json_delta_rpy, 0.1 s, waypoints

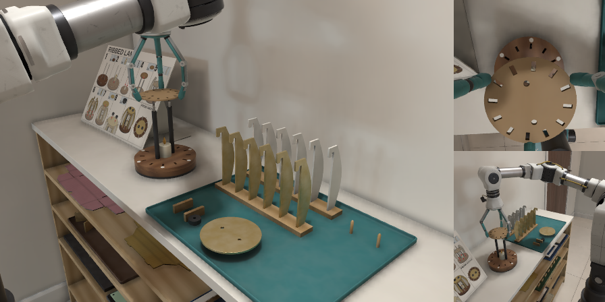R 515 156 212, 1 -1 -100, -49 -87 0, 107, tips 0 -58 199, 52 31 200, -52 30 200. Base. Camera 59 -778 478, 54 75 -39, 81 -58 -1

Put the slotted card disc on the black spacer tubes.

{"arm": {"position": {"x": 0.9, "y": 0.6, "z": -2.5}, "rotation": {"roll": -0.3, "pitch": 0.0, "yaw": 0.0}, "grip": 0.53, "thumb": {"thumb_x": 0.0, "thumb_y": 24.5, "thumb_z": -1.5}, "index": {"index_x": -33.6, "index_y": -19.6, "index_z": -4.0}, "middle": {"middle_x": 33.2, "middle_y": -19.8, "middle_z": -4.0}}, "base": {"forward": 0.0, "left": 0.4, "turn_left": 0.0}}
